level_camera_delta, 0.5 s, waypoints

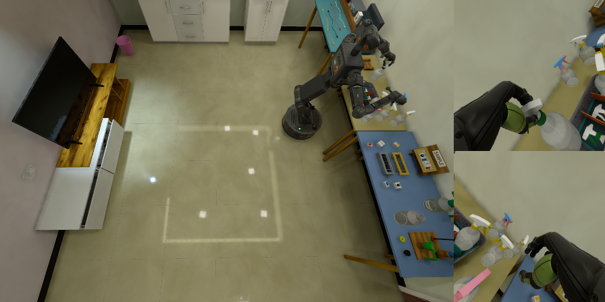R 1539 1371 1030, 29 96 -1, 92 -28 27, 36, tips 15 21 124, 24 73 126, 6 73 125, -10 40 66, -21 39 60. L 1640 1390 1520, 30 95 -5, -87 29 40, 16, tips 15 -31 124, 24 -62 126, 6 -62 125, -10 -42 56, -22 -41 52. Base. Camera 2482, 2 93 38, 100 -2 0

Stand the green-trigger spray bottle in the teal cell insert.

R500499500500500500500 L486546440500515502485t501485496i499507498m500506497r500498499l500499499
